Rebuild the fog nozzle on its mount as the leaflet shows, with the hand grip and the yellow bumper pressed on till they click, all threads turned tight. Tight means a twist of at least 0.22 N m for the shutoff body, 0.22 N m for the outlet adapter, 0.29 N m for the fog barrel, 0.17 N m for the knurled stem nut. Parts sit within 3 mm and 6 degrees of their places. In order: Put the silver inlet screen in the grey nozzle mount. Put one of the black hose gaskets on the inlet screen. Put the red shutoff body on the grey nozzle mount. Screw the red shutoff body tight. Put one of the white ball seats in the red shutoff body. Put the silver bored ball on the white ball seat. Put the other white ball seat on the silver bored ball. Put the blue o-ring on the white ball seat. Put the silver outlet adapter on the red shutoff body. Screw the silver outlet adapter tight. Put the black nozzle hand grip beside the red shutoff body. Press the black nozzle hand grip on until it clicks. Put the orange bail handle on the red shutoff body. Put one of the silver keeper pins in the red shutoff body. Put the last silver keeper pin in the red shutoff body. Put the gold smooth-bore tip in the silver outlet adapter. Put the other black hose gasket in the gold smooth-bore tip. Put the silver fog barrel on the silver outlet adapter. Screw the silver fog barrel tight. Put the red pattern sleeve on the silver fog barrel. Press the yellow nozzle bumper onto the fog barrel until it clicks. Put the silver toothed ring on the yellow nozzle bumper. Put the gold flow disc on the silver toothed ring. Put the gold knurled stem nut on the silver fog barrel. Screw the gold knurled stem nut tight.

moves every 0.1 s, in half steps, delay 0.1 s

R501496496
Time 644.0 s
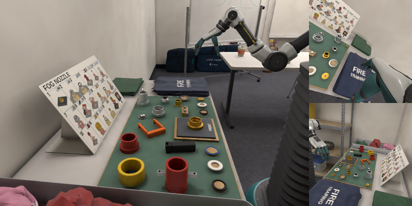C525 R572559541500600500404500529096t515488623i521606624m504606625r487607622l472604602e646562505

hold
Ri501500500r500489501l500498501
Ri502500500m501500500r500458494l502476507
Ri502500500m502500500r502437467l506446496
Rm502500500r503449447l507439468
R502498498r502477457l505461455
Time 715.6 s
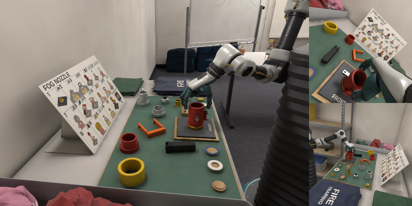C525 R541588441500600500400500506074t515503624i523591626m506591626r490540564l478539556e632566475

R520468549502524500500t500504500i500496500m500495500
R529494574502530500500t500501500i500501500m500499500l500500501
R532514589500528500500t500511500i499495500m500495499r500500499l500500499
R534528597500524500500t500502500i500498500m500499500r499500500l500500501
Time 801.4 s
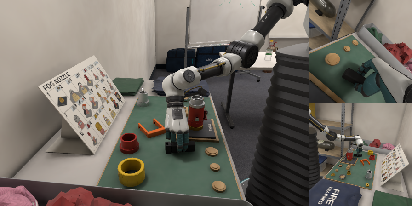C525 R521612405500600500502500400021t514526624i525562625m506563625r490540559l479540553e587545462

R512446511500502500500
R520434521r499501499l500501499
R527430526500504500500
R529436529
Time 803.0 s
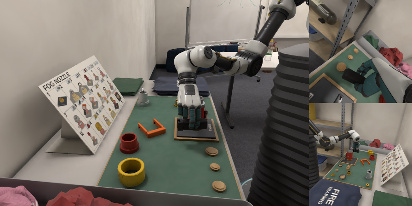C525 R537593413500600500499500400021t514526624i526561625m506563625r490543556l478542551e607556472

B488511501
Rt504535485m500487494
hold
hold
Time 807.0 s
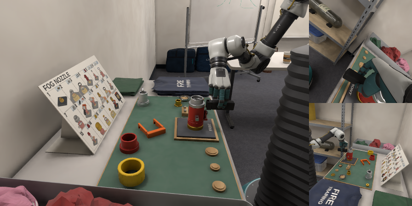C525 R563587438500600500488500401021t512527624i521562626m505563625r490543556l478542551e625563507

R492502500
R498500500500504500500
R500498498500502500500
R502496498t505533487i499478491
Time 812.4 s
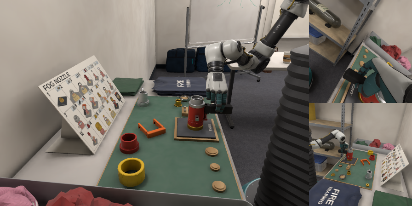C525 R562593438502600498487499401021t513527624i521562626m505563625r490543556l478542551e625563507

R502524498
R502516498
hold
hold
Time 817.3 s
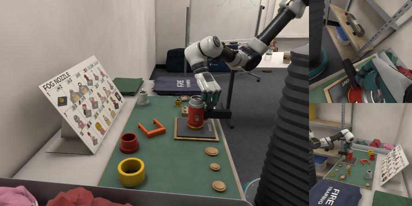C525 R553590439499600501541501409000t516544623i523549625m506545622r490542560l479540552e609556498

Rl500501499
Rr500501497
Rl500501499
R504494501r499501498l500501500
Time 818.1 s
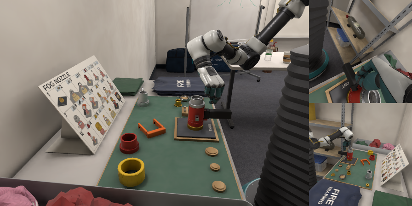C525 R559583442499600501545502411000t516544623i524550625m506546623r490543556l478542550e610556503

R548440561500484500500t499448501i503548501m500557503r500496507l501497509
R514438577500484500500t499445500i502545499m499547501r500498507
R475444579500486498500i497529495m499527496
R452456572500488498500t500487497r500501503
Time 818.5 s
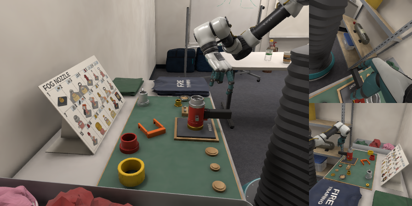C525 R563572456498600501554502416095t515491624i526601626m505602627r490540564l479539559e604544525

R451472555498490498500r500500502
R467484542500492500500
R485490523500494500500t501500500i500499500m501500500
R496494509
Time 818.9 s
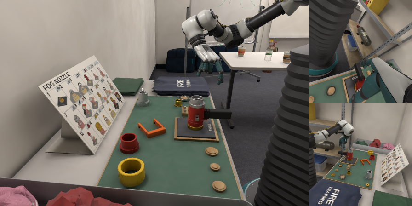C525 R555568465499600501559501419096t515488623i524605624m506606625r490540566l479539559e600535531

hold
hold
hold
B501498506
B502495516
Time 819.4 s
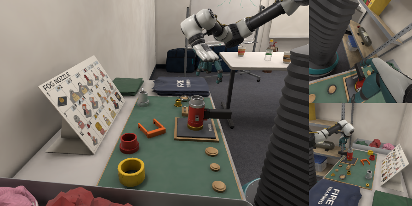C525 R555568465499600500559501420096t515488623i524604624m506606625r490540566l479539559e599535530

B504491529
B505488540
B507484551
B509481560
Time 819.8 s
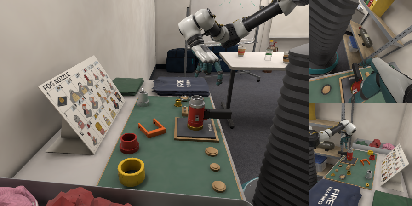C525 R552568456499600500566501425096t515488623i524604624m506606625r490540566l479539559e587535523

B510479568
B511477575
B511476578
B512475582
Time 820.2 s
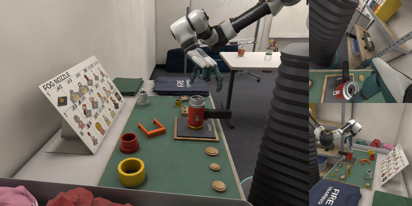C525 R545568434499600500580501440096t515488623i524604624m506606625r490540566l479539559e566535506

B513475584
B513475582
B512475580
B511477574
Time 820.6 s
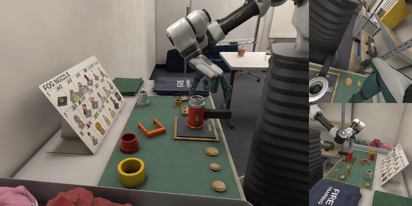C525 R544568406499600500592501460096t515488623i524604624m506606625r490540566l479539559e547535482

B510479569
B509482561
B507484552
B506487542
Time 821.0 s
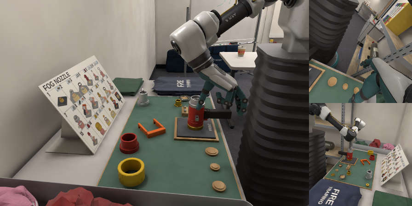C525 R547568384499600500598501478096t515488623i524604624m506606625r490540566l479539559e537535460

B504490531
B503495518
hold
hold
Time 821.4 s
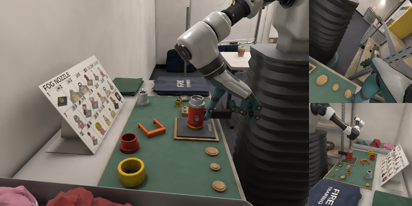C525 R550568375499600500599501486096t515488623i524604624m506606625r490540566l479539559e535535453

hold
hold
hold
hold
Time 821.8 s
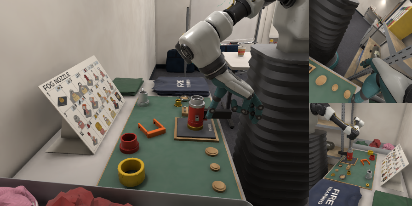C525 R550568376499600499599501486096t515488623i524604624m506606625r490540566l479539559e535535453

hold
hold
hold
R485500521500494500500
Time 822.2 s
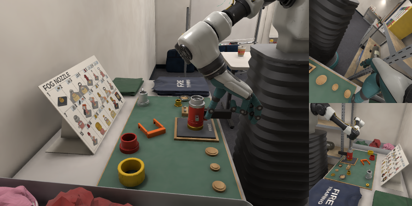C525 R550568376499600500599501486096t515488623i524604624m506606625r490540566l479539559e535535453

R464504543500488500500
R443512566500482500500
R437520575500480500500
R434528578500480500500
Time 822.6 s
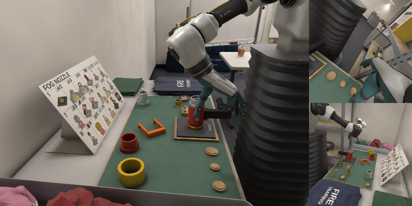C525 R540571387499600499600501497096t515488623i524604624m506606625r490540566l479539559e526521463

R436532578500482500500
R436536578500484500500
R437540576502482500500
R437544575502482500500
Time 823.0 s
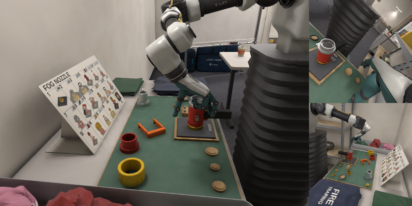C525 R526579403499600499600501509096t515488623i524604624m506606625r490540566l479539559e520503469

R437546575500482500500
R437546576500482500500
R439548577500482500500
R441552573502480500500
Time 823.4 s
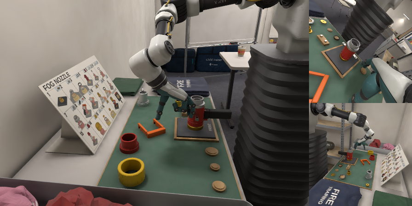C525 R512590418500600499598500522096t515488623i524604624m506606625r490540566l479539559e520502471

R441554573502478500500
R449552567502478500500
R455548558502478502500
R467544542502476502500
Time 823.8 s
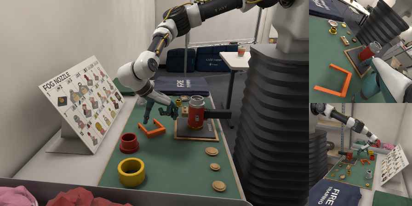C525 R501601432500600499593500536096t515488623i524604624m506606625r490540566l479539559e524516473

R478536528502476500500
R491520512500484500500
hold
hold
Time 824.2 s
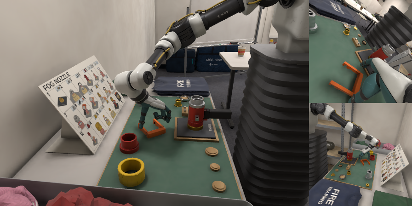C525 R497607436501600499589500547096t515488623i524604624m506606625r490540566l479539559e528524472

hold
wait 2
R504494499
hold
R504494499
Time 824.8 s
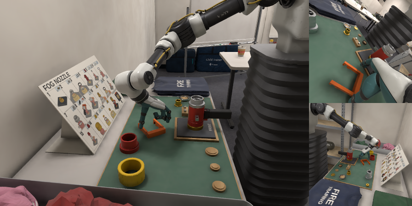C525 R497606436500600500589500546096t515488623i524604624m506606625r490540566l479539559e528524472

hold
hold
R500512498
R501528496502498502500
R503532497
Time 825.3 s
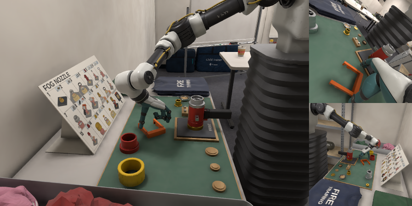C525 R497608436500600499589500546096t515488623i524604624m506606625r490540566l479539559e530528470

R503524497
R504512499
R504502501
hold
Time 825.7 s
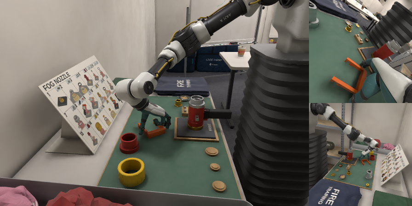C525 R497613435500600500588500547096t515488623i524604624m506606625r490540566l479539559e532532467

Rt500509501i500493501m500495500
Ri500491501
Rt500508501m500495500
Rt500506500i500494500m500495500
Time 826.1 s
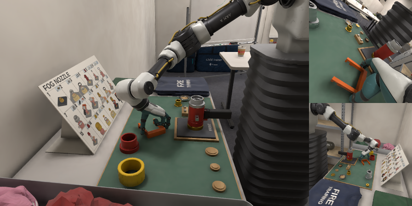C525 R497613435499600500588500547087t515497624i524596625m506601625r490540566l479539559e532532467

Rt500506500i500495500m500495500
Rt500502500i500498500m500495500
R504496501t500499500i499500500m500495500
Rm500495500
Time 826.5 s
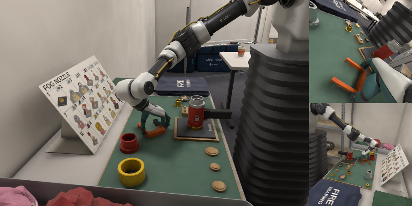C525 R497613435499600500588500547081t515498624i524595625m506595625r490540566l479539559e532532467

Rm500495500
Rt500519501i500491501m500494500r500500499l500500499
Rt501537498i499483501m500487499r500500497l500500498
Rt502549493i499477500m500480497l501500497
Rt503547493i499476499m500479497r500500497
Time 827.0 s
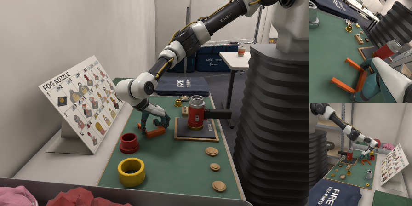C525 R497613435499600500588500547077t515501624i523593625m506593625r490540564l479539558e532532467

Rm499478497r500500497l501501497
Rt503546492
Rr500500497l500500498
Ri498475499r500501497l500500498
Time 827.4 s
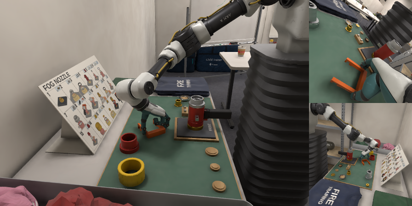C525 R497613435499600500588501547076t515502625i524593625m506593625r490540560l479540555e532532467

R502492500
R502478498500504500500
R505462495500508500500r500501498l500501498
R509444479500516502500
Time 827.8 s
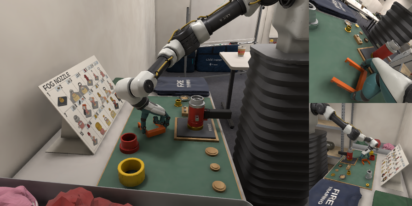C525 R497610435499600500589500545076t515502624i523593625m506593625r490541558l479540553e530529469

R514432462500524500500
R517430438500530500500r499501499l500501499
R523440423500532500500
R524454417500530500500
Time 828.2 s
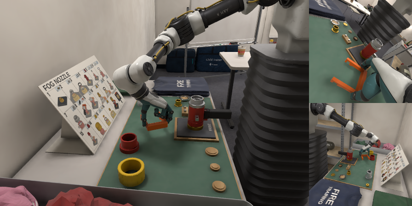C525 R500598424499600501596501527076t515502624i523593625m506593625r490542556l478541551e526521469

R523464423500528500500
R518478434500524500500
R514486452500518500500
R510494473498512500500
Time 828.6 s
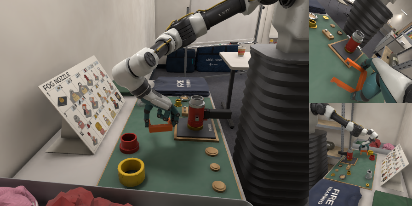C525 R503593410499600501599501510076t515502624i523593625m506593625r490542556l478542551e527524463

hold
hold
hold
hold
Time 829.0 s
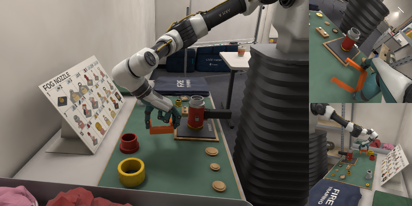C525 R503593409499600500600501508076t515502624i523593625m506593625r490542556l478542551e527524463

hold
hold
R503496503
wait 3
B498501497
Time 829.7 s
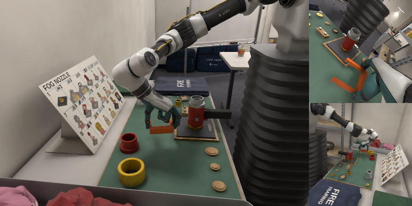C525 R503593409499600500600501508076t515502624i523593625m506593625r490542556l478542551e527524463

B492505487
B483510472
R507492508500500500500 B474516456
B467520444
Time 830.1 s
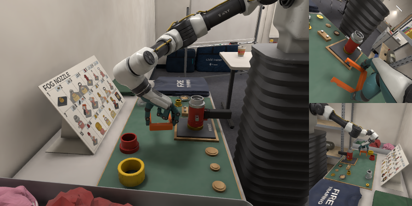C525 R504594423500600501600500501076t515502624i523593625m506593625r490542556l478542551e532524477

B461525433
B458527428
B455529422
B456529423
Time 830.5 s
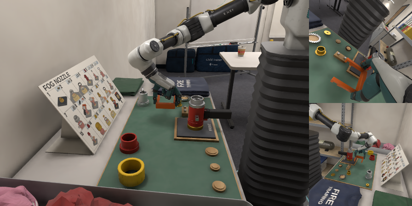C525 R513593469500600501598501481076t515502624i523593625m506593625r490542556l478542551e551524515

B457528426
B460526432
B466521441
B473517452
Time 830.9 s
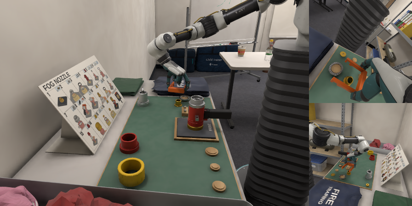C525 R531593510500600501593501462076t515502624i523593625m506593625r490542556l478542551e576524546

B481512467
B490506483
hold
hold
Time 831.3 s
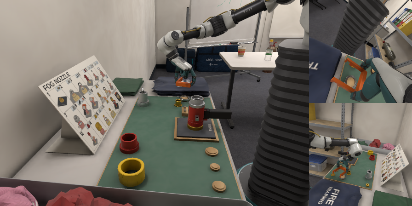C525 R538593522500600501590501456076t515502624i523593625m506593625r490542556l478542551e585525555

hold
hold
hold
hold
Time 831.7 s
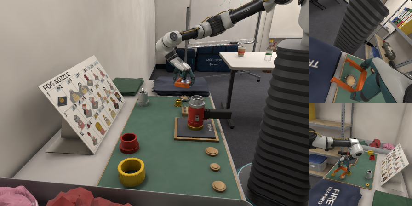C525 R537593522500600501590500457076t515502624i523593625m506593625r490542556l478542551e585524556

hold
hold
hold
R494496480500516500500
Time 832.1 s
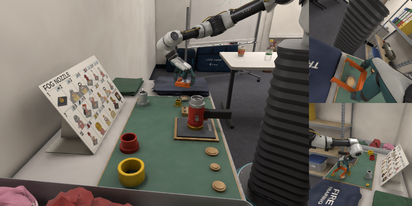C525 R537593522500600501590501457076t515502624i523593625m506593625r490542556l478542551e585524556

R485494464500532500500
R477494452500540500500
R472494451500540500500
R465494445500540500500
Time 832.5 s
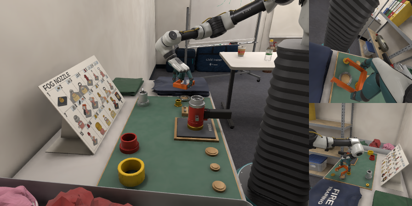C525 R533593513501600501577500436076t515502624i523593625m506593625r490542556l478542551e584527551

R459492442500540502500
R455492435500540502500
R453490435500540502500
R452490428500540502500
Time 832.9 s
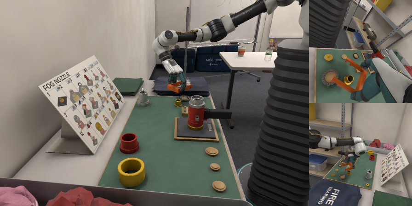C525 R523592501501600500555500417076t515502624i523593625m506593625r490542556l478542551e582530540

R451488424500540502500
R453488414500540500500
R456488407500538502500
R464488398502538502500
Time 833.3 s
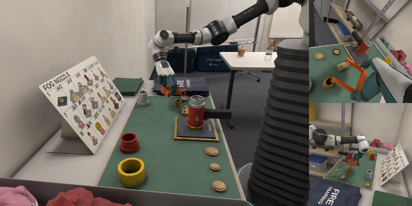C525 R513591484501600500530500405076t515502624i523593625m506593625r490542556l478542551e579530523

R472486392502538502500
R485486388500536502500
R497490389500534502500
R512494394500530502500
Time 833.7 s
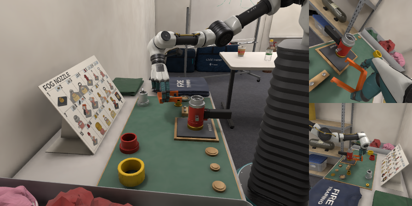C525 R508589461501600500505500400076t515502624i523593625m506593625r490542556l478542551e579530508

R520496404500526502500
R526502428500518502500
R523506450500514502500
R516504475
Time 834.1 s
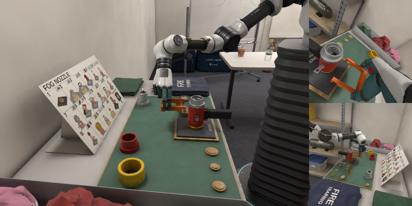C525 R512590445500600500490500400076t515502624i523593625m506593625r490542556l478542551e584536501

hold
hold
hold
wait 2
R505494503
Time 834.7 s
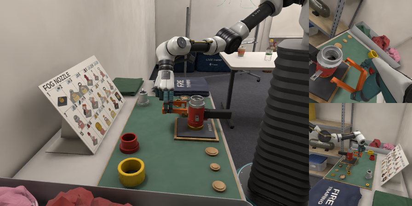C525 R513590444500600500489500401076t515502624i523593625m506593625r490542556l478542551e585536501

hold
R503496503
hold
hold
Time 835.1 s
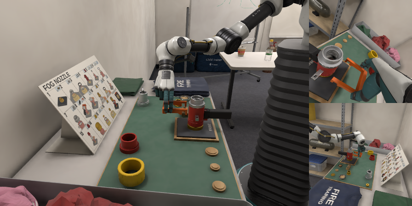C525 R513590444500600500489500401076t515502624i523593625m506593625r490542556l478542551e585537501

R517496496499500494500
R530500494499500487500
R536506493496500479500
R536512495497502475500
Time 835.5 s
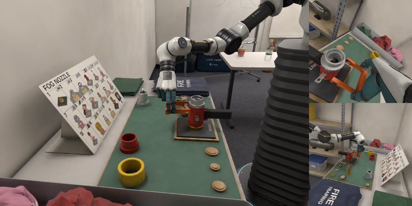C525 R517592443508600499489500401076t515502624i523593625m506593625r490542556l478542551e585537501

R533512497497500475500
R531512498496500479500
R523510499499500487500
R515510499
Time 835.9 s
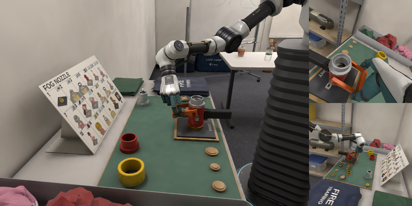C525 R523595443523597497489500401076t515502624i523593625m506593625r490542556l478542551e584535499

R512504501
R510498500
R510496500
R508496500500500502500
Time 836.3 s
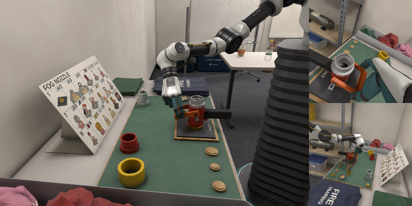C525 R524596442523597498489500401076t515502624i523593625m506593625r490542556l478542551e585536500

R510492500501500513500
R510484500503500525500
R512480501504500531500
R512482501502500529500
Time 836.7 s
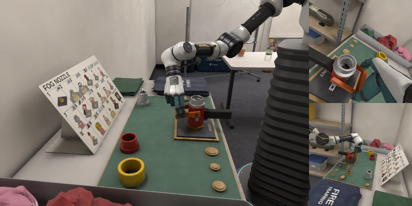C525 R525594442510600499489500401076t515502624i523593625m506593625r490542556l478542551e590544506

R508492500502500519500
R504502499500500508500
R502506498
R502508500
